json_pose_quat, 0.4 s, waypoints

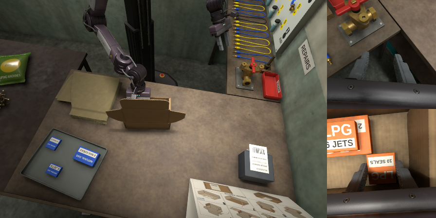R 387 -374 31, 23 -20 -95, -67 -75 0, 49. L 444 151 185, 62 0 -79, 0 -100 0, 44. Base. Camera 798 -597 857, -35 33 -87, 65 76 3
{"right": {"position": [0.387, -0.374, 0.031], "rotation": [0.054, 0.923, -0.352, 0.147], "gripper": 0.049}, "left": {"position": [0.444, 0.151, 0.185], "rotation": [0.000, 0.946, 0.001, 0.326], "gripper": 0.044}, "base": [0.000, 0.000, 0.000]}

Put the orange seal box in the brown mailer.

{"right": {"position": [0.387, -0.373, 0.022], "rotation": [0.054, 0.925, -0.348, 0.147], "gripper": 0.060}, "left": {"position": [0.444, 0.152, 0.185]}}
